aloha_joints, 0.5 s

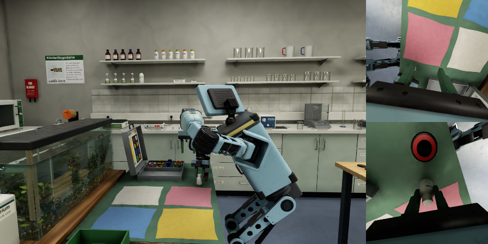R joints 118 11 -94 122 74 -76 42, 340 63 41, 8 25 -96, -95 32 0, 32. L joints 143 48 -79 120 115 -104 -14, 400 199 254, 1 -1 -100, 100 -1 1, 55. Torso joints 329. Base. Camera 313 1511 579, 9 -99 -12, -100 -9 -1
[2.492, 0.840, -1.384, 2.097, 2.010, -1.821, -0.240, 0.50, 2.066, 0.191, -1.645, 2.135, 1.292, -1.326, 0.728, 0.29, 0.329, 0.000, 0.000, 0.000]

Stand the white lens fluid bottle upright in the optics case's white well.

[2.488, 0.840, -1.387, 2.098, 2.006, -1.818, -0.240, 0.50, 2.173, 0.230, -1.507, 2.145, 1.470, -1.401, 0.718, 0.16, 0.331, 0.000, 0.000, 0.000]
